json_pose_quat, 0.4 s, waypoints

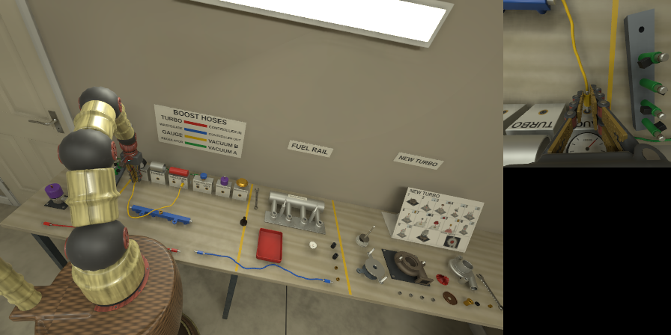R 679 153 904, 1 0 -100, 19 98 0, 13. Base. Camera -298 -264 1867, 75 -16 -64, -9 -98 15
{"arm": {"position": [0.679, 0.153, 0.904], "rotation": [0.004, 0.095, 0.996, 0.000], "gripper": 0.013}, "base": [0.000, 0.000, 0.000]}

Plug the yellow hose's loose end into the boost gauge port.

{"arm": {"position": [0.685, 0.151, 0.905], "rotation": [0.005, 0.095, 0.995, 0.000], "gripper": 0.000}}
